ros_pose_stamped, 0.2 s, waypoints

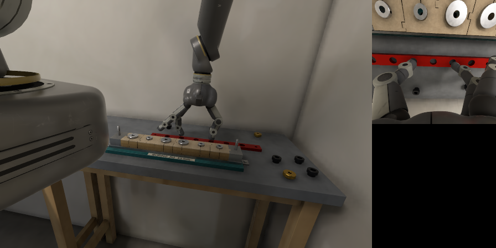R 538 -52 39, 0 2 -100, -30 95 2, 86, tips 0 -56 176, 30 125 157, 0 54 178, -30 122 159. Base. Camera 15 -262 268, 85 41 -33, 45 -89 5
pose: {position: {x: 0.5378, y: -0.0518, z: 0.0392}, orientation: {x: 0.151, y: -0.988, z: -0.010, w: 0.000}}
gripper: {position: 0.0863}
thumb: {thumb_x: 0.0000, thumb_y: -0.0557, thumb_z: 0.1761}
index: {index_x: 0.0303, index_y: 0.1245, index_z: 0.1572}
middle: {middle_x: 0.0000, middle_y: 0.0539, middle_z: 0.1781}
ring: {ring_x: -0.0303, ring_y: 0.1223, ring_z: 0.1591}
base: {forward: 0.0000, left: 0.0000, turn_left: 0.000}

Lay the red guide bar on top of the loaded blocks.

pose: {position: {x: 0.5379, y: -0.0518, z: 0.0351}, orientation: {x: 0.151, y: -0.988, z: -0.011, w: 0.000}}
gripper: {position: 0.0865}
thumb: {thumb_x: 0.0000, thumb_y: -0.0555, thumb_z: 0.1759}
index: {index_x: 0.0303, index_y: 0.1239, index_z: 0.1567}
middle: {middle_x: 0.0000, middle_y: 0.0536, middle_z: 0.1784}
ring: {ring_x: -0.0303, ring_y: 0.1256, ring_z: 0.1559}
base: {forward: -0.0002, left: 0.0000, turn_left: 0.000}
